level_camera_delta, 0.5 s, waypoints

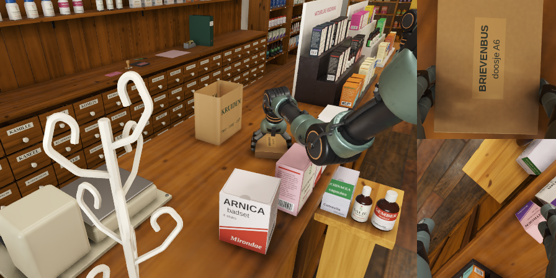R 680 362 1050, 0 100 0, -98 0 -19, 126, tips 0 -75 146, 12 74 147, -12 74 147. L 228 560 985, 6 94 33, 99 0 -17, 115, tips 0 68 146, 12 -64 147, -12 -64 147. Camera 584, 0 47 88, 100 1 0

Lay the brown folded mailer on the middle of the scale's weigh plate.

R500500500 L500458500500500500485t500491502i500508501m500508501
